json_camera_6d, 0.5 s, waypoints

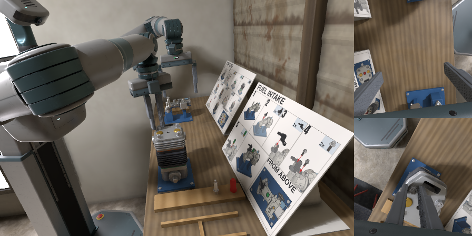R -66 22 738, 13 91 40, 90 -28 34, 21. L 14 -113 949, 13 91 39, -99 14 -1, 126. Base. Camera 493, -13 -91 -39
{"right": {"position": [-0.066, 0.022, 0.738], "rotation": [-0.415, -0.316, 0.853, 0.901, -0.277, 0.335], "gripper": 0.021}, "left": {"position": [0.014, -0.113, 0.949], "rotation": [0.068, 0.381, -0.922, -0.990, 0.143, -0.013], "gripper": 0.126}, "base": [0.000, 0.000, 0.000]}

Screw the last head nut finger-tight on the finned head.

{"right": {"position": [-0.066, 0.022, 0.738], "rotation": [-0.831, -0.123, 0.543, 0.542, -0.404, 0.737], "gripper": 0.021}, "left": {"position": [0.014, -0.113, 0.949], "rotation": [0.068, 0.381, -0.922, -0.990, 0.143, -0.013], "gripper": 0.126}, "base": [0.000, 0.000, 0.000]}
